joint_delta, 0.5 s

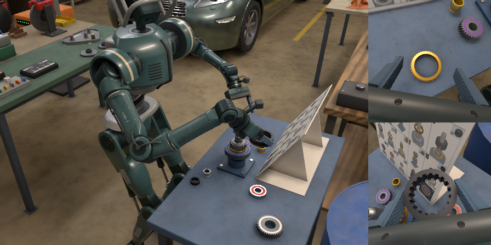R joints 51 26 -34 92 -116 75 -17, 589 -86 1024, 42 60 -68, 83 -56 1, 83. L joints -28 61 4 127 -123 43 -5, 380 284 864, 56 -38 -73, -55 -83 1, 88. Torso joints 416. Base. Camera 894 -1123 1756, -43 72 -54, 86 51 -1

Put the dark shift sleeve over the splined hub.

R464497483689495557607489 L499500501501500500501500 B500500500
